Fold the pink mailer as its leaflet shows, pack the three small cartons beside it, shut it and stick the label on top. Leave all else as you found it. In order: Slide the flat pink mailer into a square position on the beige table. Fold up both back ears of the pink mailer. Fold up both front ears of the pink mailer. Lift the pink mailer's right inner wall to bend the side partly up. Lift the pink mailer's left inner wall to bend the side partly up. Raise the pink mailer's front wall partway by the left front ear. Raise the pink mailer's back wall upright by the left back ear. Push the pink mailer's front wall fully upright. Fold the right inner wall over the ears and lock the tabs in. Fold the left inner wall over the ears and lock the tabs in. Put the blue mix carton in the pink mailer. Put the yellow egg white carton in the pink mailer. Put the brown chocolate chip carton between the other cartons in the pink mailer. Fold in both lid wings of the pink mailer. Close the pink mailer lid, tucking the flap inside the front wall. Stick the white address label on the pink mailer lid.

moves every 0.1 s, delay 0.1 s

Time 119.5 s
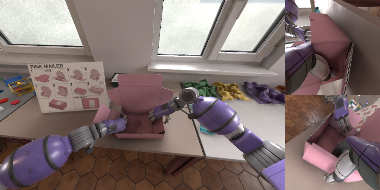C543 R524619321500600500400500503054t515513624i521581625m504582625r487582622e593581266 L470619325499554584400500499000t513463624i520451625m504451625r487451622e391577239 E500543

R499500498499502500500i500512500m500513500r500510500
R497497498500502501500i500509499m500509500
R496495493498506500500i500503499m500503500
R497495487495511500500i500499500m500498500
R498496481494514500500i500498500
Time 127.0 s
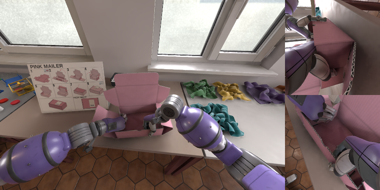C543 R509620304499591459445534576002t517543620i520564625m504557622r488560622e581591263 L470618325499559580400500499000t514462623i520449626m503451625r488452621e390574242 E500543

Lm501510494
Ri500478491r500498500 L497504501m500507496
Rt500518492i499477491m501495498 L493504501498500500500
L490503501t504470485m499506497
R500500499 L488503501498499500500
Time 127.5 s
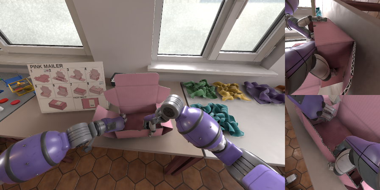C543 R509620304499591459445534576001t518544621i522563625m504556623r488557622e581591263 L469618324500560580400501499000t514461623i520449625m506450625r488452621e389573242 E500543

L490504502499499500500m499508496
L493505503502499501500m500510495
Rt498518492i499477491m500495498r500499500 L496506503504499501500
L497507503505499501500i499518491m501511494
L497507504505499501500
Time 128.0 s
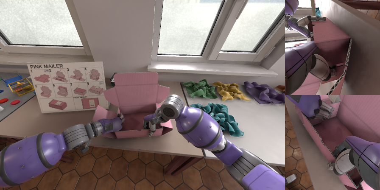C543 R509620304499591459445534576001t519544621i522563625m505556623r488557622e581591264 L466618324500557582400501499000t514462623i520450625m504450626r487450622e387572240 E500543

hold
Li498520490m502513493
R500501499498499500500t495518491i497476490
hold
R500500499t497510496i498486496m500497499 Li499518491m500509495
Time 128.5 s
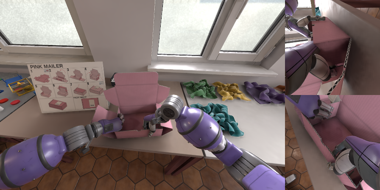C543 R509620304499591459445533577000t519544621i523563626m504555623r488556622e581592263 L466618324500555583400500499000t514462623i520451625m505450625r487450622e388573239 E500543

R500498499t500501500i500499500m500499500 Lm499508496
R500487500500498500500t500499500i500501500m500501500r500501500
R500468502505498501500t500498500i500501500m500502500r500502500 Lm500509495
R501456503510495501500t499498500i500501500m500502500r500503500 Lm501511494
R504456502512487502500t499497500i500501499m500503500r500504500
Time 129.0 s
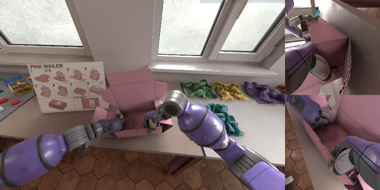C543 R509611304499594465443529577005t520542622i523566626m504557623r488558622e581590265 L466619325499555583400500499000t514462623i520450625m504451625r488452621e388573239 E500543

R507462503512482503500t498488501i500507499m500509501r500512500
R511471505513481506500t496477502i499512500m500515502 Li499520490m503512492
R515482508513482509500m500515502r500514500
R521493509512483511500i498504500m500510501
R525499511512484513500m500505500
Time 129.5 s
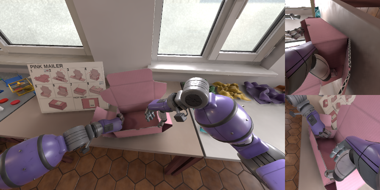C543 R515595308496599488420504560040t516520624i522577626m504573625r488573622e590584266 L466619325499555583400500499000t514462623i520450625m503452625r488453621e388573239 E500543

R526502512512485514500t499499500m500502500
R526502512513485514500
R526502512513484514500
R525504513511485514500
R525509515508485516500
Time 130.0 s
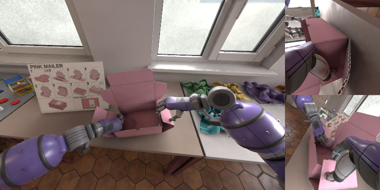C543 R528596315470595506410470531044t515517624i521577626m504576625r488577622e603582251 L466619325499555583400500499000t514462623i520450625m503452625r488453621e388573239 E500543

R524512515506485517500
R523513516505485519500
R517518515503486519500
R505528513502488516500
R497529510501492512500
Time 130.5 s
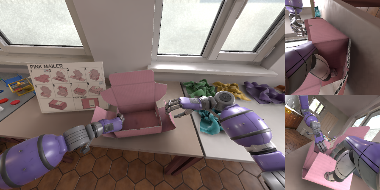C543 R538604323437577501423437503044t515517624i521577626m504576625r488577622e595588254 L466619325499555583400500498000t514462623i520450625m503451625r488452621e388574239 E500543

R496516505501496506500
hold
R500500500500500499500
hold
R499494500499500497500
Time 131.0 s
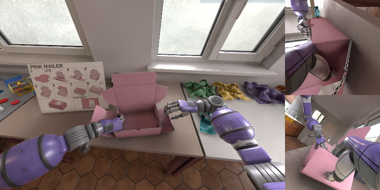C543 R537608324432574500426432499044t515518624i521577626m504576625r488577622e591589256 L466619325499555583400500499000t514462623i520450625m503451625r488452621e388573239 E500543

R499480501500499494500
R505478501500499491500
R515490500500502489500
R523505499500505488500
R524514499499506488500
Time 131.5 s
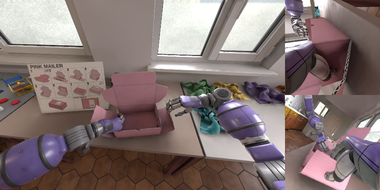C543 R541603324444583500417444501044t515518624i521577626m504576625r488577622e596585256 L466619325499555583400500499000t514462623i520450625m503451625r488452621e388573239 E500543

R521520499499505488500
R517526499499504488500
R513524499499502490500
R506513500r499500500
R502504501500501498500
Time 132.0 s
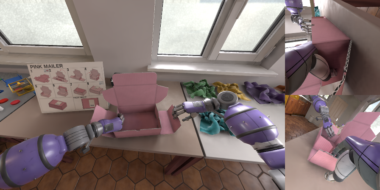C543 R551614324462592502408461507044t515518624i521577626m504576625r488577622e601583252 L466619325499555583400500499000t514462623i520450625m503451625r488451621e388573239 E500543

hold
hold
hold
R497482499500500505500
R497464498501501511500
R504459498502502513500 Lt503469485m502512493
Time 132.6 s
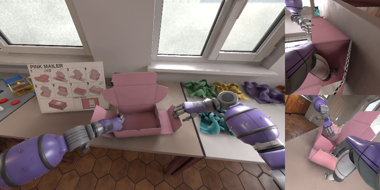C543 R551611323459591503409459508044t515517624i521577626m504576625r487577622e602583252 L466619325499555583400500499000t514462623i520450625m503451625r488451621e388573239 E500543

R511463499501503512500
R509478500501502507500 Lm501510494
R503493500500501503500 Lm499506497
hold
R500501501 Lt504469485m500508496
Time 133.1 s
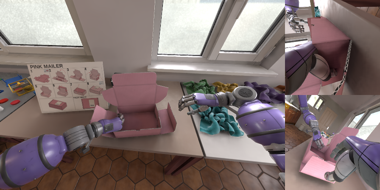C543 R554596323446584507417445510044t515518624i521577626m504576625r487577622e604581249 L466619325499555583400500499000t514462623i520450625m505451625r488451621e388573239 E500543

R501503501500500499500 Lm500509495
R503517502499498492500
R506533502499495485500e501494508
R506540503499494483500e500495510 Lm502511493
R504540502498495482500
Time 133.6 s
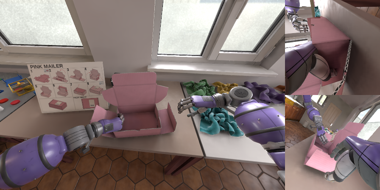C543 R555603323455589504411455508044t515518624i521577626m504576625r487577622e604580251 L466619325499555583400500499000t514462623i520450625m503451625r488451621e388573239 E500543

R499539502499495482500 Lt504469485m503513492
R494536502500495483500
R487523501500496490500
R483508500500497497500 Lm501510494
R486500499500499504500 Lm500509495
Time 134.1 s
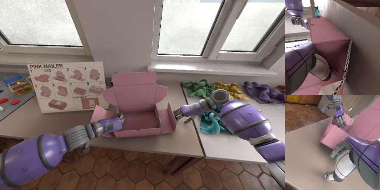C543 R555622324482598500402482500044t515518624i521577626m504576625r487577622e601581256 L466618325499555583400500499000t514462623i520450625m505451625r488451621e388573238 E500543

R491499499500500508500
R495499500500500510500m500503501 Lm502511494
R495498500500500512500m500505501 Lm503513492
R492497499500500514500t500500501
R489495499499500517500m499506501
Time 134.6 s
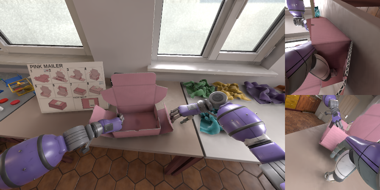C543 R550621324466594500406466499043t515517624i521577626m504573625r487577622e598584256 L466619325499555584400500499000t514462623i520450625m503451625r488452621e388573238 E500543

R487494499499499516500 Lm501510494
R486494500500500513500m500505501 Lm501509495
R484495499500500510500m500504501
R484495499500500507500 Lm499506497
R490496500500500504500t500500499
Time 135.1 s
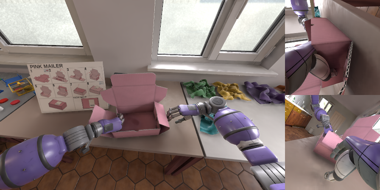C543 R542617323444583499417444499045t515517625i521577626m504578626r487577622e593588255 L466619325499555584400500499000t514462623i520450625m506451625r488452621e388573238 E500543

Rm500501500
Lm500509495
Rm500500499
R499499500
R492496500500498501500m500499500
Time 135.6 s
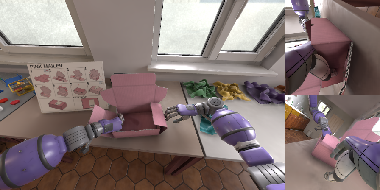C543 R540617323442582499418442499045t515517624i521577626m504578626r487577622e593589255 L466619325499555584400500499000t514462623i520450625m504451625r488452621e388573238 E500543

R484493500500497502500 Lm501510494
R481490500500498502500
R482490499500499502500
R485491499500500500500 Lm499507496r500502499
R486491499500500498500
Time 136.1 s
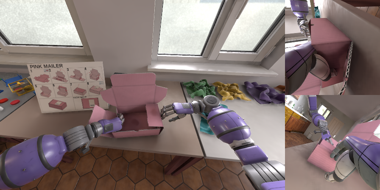C543 R533612322440580497420440496044t515517624i521576625m504576625r487577622e590590257 L466619325499555584400500499000t514462623i520450625m506451625r488452621e388573238 E500543

R486491499500500496500
R484493499500500494500 Lm501510494
R482497499500500493500 Lm502511493
R480499499500500494500i500505500e498497506
R480502500500500495500m500504501 Lt500470485i499522489m503512492r501503499
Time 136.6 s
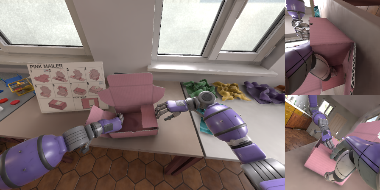C543 R524609322448585497415448496040t515517624i521571625m504573624r487577622e590589258 L465619325498554584400499498000t514462623i520448626m502452625r487453621e388574238 E500543

R481505500500500494500i500509501m500506501
R484506502500500489500i500512502m500508502 Lm502510494
R486507505500500483500i500515503m500510504 Lm501506496r500501500
R488509507501500480500i500518503m499512504 Lm500503498
R489512508501501480500i499520503m499513504 Lt505467484i499520490m499506495r500501500
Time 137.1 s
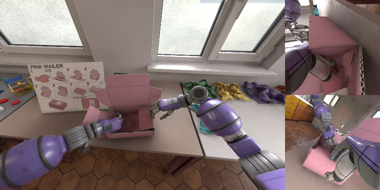C543 R519608323462592498408462495036t515517624i521566623m505570622r487577622e589587263 L464619326497553585400499497000t514465624i520449626m506453624r488456620e388574238 E500543

R490515505500501483500i499523503m499515505
R492519503500501486500i499525503m498516505
R493523502500501486500i499527503m498517506r501500500
R494527502499501486500i499529503m498519506
R497534502499501487500i498532502m497520506
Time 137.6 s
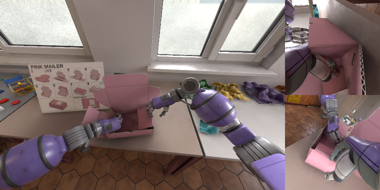C543 R518607325486599500401486495036t515517624i521566623m505570622r487577622e587582271 L463619327496553585400498497000t515466624i520449626m505454623r488457620e388574239 E500543

R500541502499501489500i498533502m497522506
R500502504499500501500t500501501m496521507r500499500 L500502503500500500500
Ri498534502m496521507r500498500
Rt500501500i499528499m497516504
Ri501490500m500500501 Lt504469486m500509496r501504498
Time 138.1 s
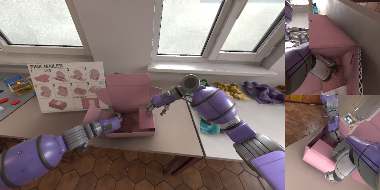C543 R518605325488599500401488494057t515518625i519593626m502587629r488576621e587581271 L463619326496553585400498497000t515463623i520450625m505452624r488455621e388574237 E500543

R500501499i502479501m501494500
Ri502480500m502491499
Ri501490499m502489498
R501501500500500499500i500494499m502489498 Lm497510494
Rm501488497
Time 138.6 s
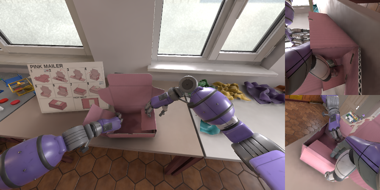C543 R517606325490599501401490494047t515519624i521577625m503584628r488575621e587581272 L464618326497553585400498497000t515464624i521450625m508452624r488455621e388574238 E500543

Ri500497500m501488496 Lt504472488i499516492
Rm500489496 L496501502497500498500t502486495i499507497m498505497r500502499
L492498503495500496500t500500499i500499500m500499500r500499500
Rm500495499 L488496504495500496500t500501499i501498500r500499500
L485497503t501501500i501497501m501498501r500499499
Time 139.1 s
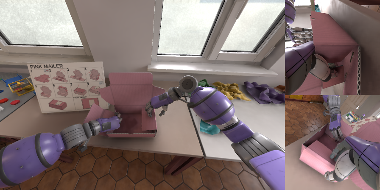C543 R517606325490600501401490494040t515519624i521574625m504572624r488575621e587581272 L462618327499556583400501498000t514466624i520451625m507452624r487453621e386571239 E500543

Rm500498500 L484498503498499499500t501500500i500496500m501498500r500499499
Ri499500500 L485498502t501502500i500493500m501494500r500496500
Ri500501500m500500501 L490499502499500500500t501502500i500491500m500492500r501493499
Rm501501501 L496500501i500491501m498492500r501490500
Rm501502502 Lm497495500r501489500
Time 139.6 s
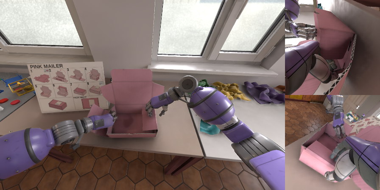C543 R518606325490600501401490494039t515519624i521574625m504571624r488575621e587581272 L455616327499559581400503497009t515469624i521445624m508445625r487447621e383563239 E500543

Rm500503502 Lt500498500r500495500
Rm500503502 Lt500497500m498499500
Rm500504502
R500503500m500504502 Lm499500500
Rm500504501 L501500499
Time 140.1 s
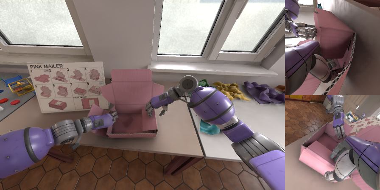C543 R518606325490600501401490494040t515519624i521574625m504573625r488575621e587581272 L455616327499559581400503497013t515467624i521440625m505439625r488438621e382562240 E500543

Rm499504501
hold
hold
L507499499505499500500
L511498498509499500500
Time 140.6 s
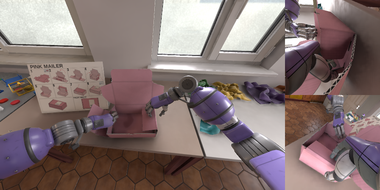C543 R518606325490600501401491494042t515519624i521574625m504576625r488575621e587581272 L455616327499558581400503497012t515467624i521440625m504440625r488439621e382562239 E500543

Rm500501501 L507503498508499501500
L502508500505499501500
Rm500500501 L500508504
L499506508
L499507510
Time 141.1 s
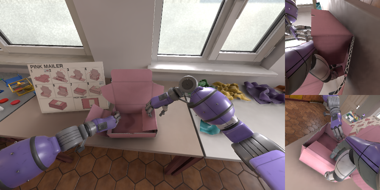C543 R518606325490600501401491494042t515519624i521574625m504576626r488575621e587581272 L458617328498550586400503496012t515467624i521440625m504440625r488439621e386571235 E500543

Rm501499500 L499506510
L499505507
Rm501499499
hold
Rm500498499
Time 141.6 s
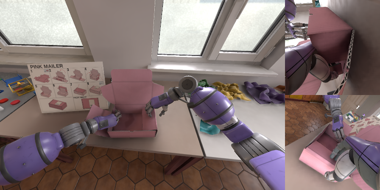C543 R518607325490600501401491495042t515519624i521574625m504576626r488575621e587581272 L458618331498551586400503496012t515467624i521440625m504440625r488439621e387571238 E500543

Lt500498500i500502500m500502500r500502500
Lt500496500i500504500m500504500r500504500
hold
Rm500497500 Lt500496500i500504500m500504500r500504500
Lt500496500i500504500m500504500r500504500
Lt500496500i500504500m500504500r500504500
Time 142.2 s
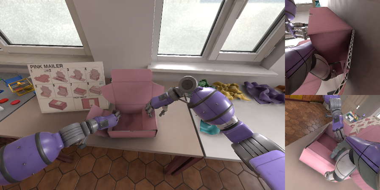C543 R518607325490600501401490494042t515519624i521574625m504576625r488575621e587581272 L458618331498551586400503496003t515463624i521444625m504444625r488443621e387571238 E500543

Lt500499500i500504500m500504500r500504500
Rm500496499 Lt501494498i500503499m500501499r500505500
Lt502481492i500508496m500504497r500502499
Lt504469485i499514493m500507496r501504498
Lt504468483i499515492m500508495r501505498
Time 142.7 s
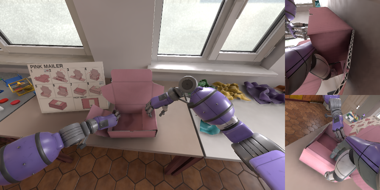C543 R518607325490600501401490494041t515519624i521574625m504576625r488575621e587581272 L458618331498551586400503496000t515461624i521448625m504446625r487446622e387571238 E500543

Lt504469484i498516492r501505498
Lm501509496
Lr501505498
Lm501507497
Rm500496500 L499506499499500500500
L499509497497500500500
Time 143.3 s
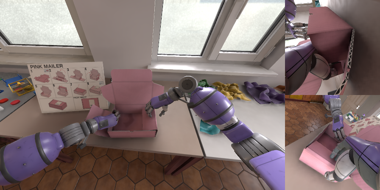C543 R518607325490600501401490494041t515519624i521574625m504575625r488575621e587581272 L458618331498551586400503496000t516461624i528450624m504448624r488447622e387571238 E500543

L499511496495500500500i492515492
L498512495495500500500
L498511496496500500500
L498509498
Rm500501500
